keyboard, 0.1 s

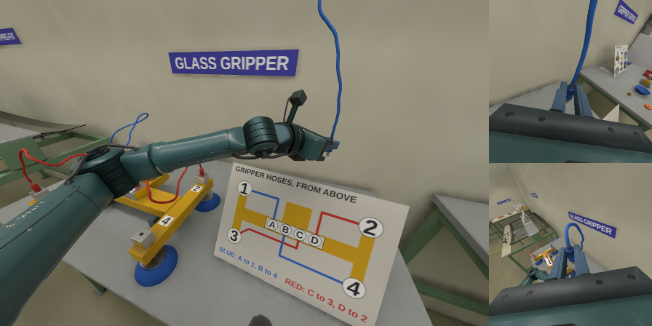R 219 -272 294, -62 28 74, 77 0 64, 15. L 215 172 377, 88 24 40, 41 1 -91, 15. Base. Camera 522, 0 52 85, 100 0 0

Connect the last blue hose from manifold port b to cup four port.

R> a8 f19 w1 k1 e2 x15 L> a17 r1 w5 k1 q2 j1 x15
